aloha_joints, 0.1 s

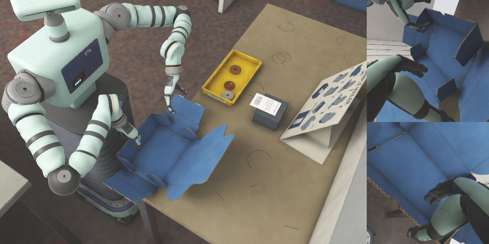R joints 66 41 -73 137 94 -126 148, 301 -65 988, -25 0 -97, 97 -1 -25, 53, tips 13 8 105, 18 72 105, 3 74 105. L joints 42 64 -37 134 88 -75 -9, 397 144 1059, 51 8 -86, 2 99 10, 81, tips 14 10 103, 18 -90 104, 3 -90 105. Torso joints 329. Base. Camera 816 -519 2063, -29 48 -83, 85 52 0
[0.736, 1.109, -0.642, 2.344, 1.528, -1.312, -0.164, 1.00, 0.014, 0.010, 0.103, 0.018, -0.090, 0.104, 0.003, -0.090, 0.105, 1.145, 0.709, -1.272, 2.386, 1.636, -2.198, 2.589, 0.65, 0.013, 0.008, 0.105, 0.018, 0.072, 0.105, 0.003, 0.074, 0.105, 0.329, 0.000, 0.000, 0.000]

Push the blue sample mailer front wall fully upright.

[0.736, 1.110, -0.642, 2.344, 1.528, -1.312, -0.164, 1.00, 0.013, 0.011, 0.103, 0.018, -0.090, 0.104, 0.003, -0.090, 0.105, 1.085, 0.697, -1.290, 2.366, 1.553, -2.186, 2.556, 0.58, 0.013, 0.015, 0.104, 0.018, 0.065, 0.105, 0.003, 0.070, 0.105, 0.329, 0.000, 0.000, 0.000]
